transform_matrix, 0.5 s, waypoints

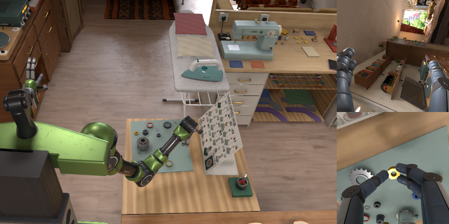R 485 -605 839, 0 0 -100, -99 14 0, 13, tips 0 -16 145, 12 13 147, -12 14 146. L 643 220 1176, 95 0 32, 32 0 -95, 126, tips 0 75 145, 12 -74 147, -12 -74 147. Base. Camera -622 -440 2203, 70 -3 -71, 3 -100 7
right matrix: -0.143 -0.990 0.001 0.485 -0.990 0.143 -0.004 -0.605 0.004 -0.002 -1.000 0.839; gripper: 0.013; thumb: 0.000 -0.016 0.145; index: 0.012 0.013 0.147; middle: -0.012 0.014 0.146
left matrix: -0.001 0.321 0.947 0.643 -1.000 0.000 -0.001 0.220 0.000 -0.947 0.321 1.176; gripper: 0.126; thumb: 0.000 0.075 0.145; index: 0.012 -0.074 0.147; middle: -0.012 -0.074 0.147
base: 0.000 0.000 0.000

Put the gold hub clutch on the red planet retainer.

right matrix: -0.288 -0.958 0.003 0.325 -0.958 0.288 -0.002 -0.690 0.001 -0.003 -1.000 0.948; gripper: 0.000; thumb: 0.000 -0.012 0.144; index: 0.012 0.010 0.145; middle: -0.012 0.012 0.145
left matrix: -0.001 0.320 0.947 0.643 -1.000 -0.001 -0.001 0.220 0.001 -0.947 0.320 1.176
base: 0.000 0.000 0.001
